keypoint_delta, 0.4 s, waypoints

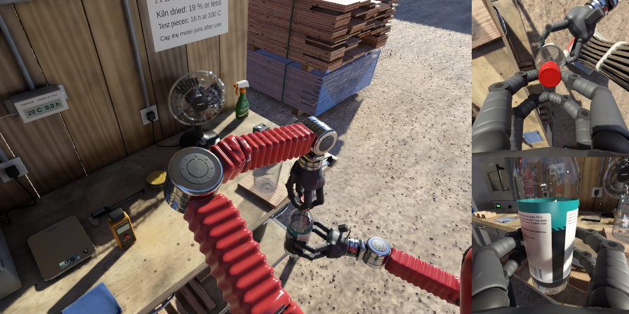R 209 816 583, -96 1 27, 27 1 96, 64, tips 19 -42 146, 18 39 146, -18 39 146, -18 -41 146. L 191 646 575, 0 100 0, 47 0 -88, 27, tips 18 20 146, 18 -23 146, -18 -6 141, -18 4 141. Camera 1822, 0 64 77, 100 0 0

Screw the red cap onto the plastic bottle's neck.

R500500500504501513496499485t500517497i500471493m500470493r500532493 L499500513468500511530500490t500473487i500539481m500520488r500481488
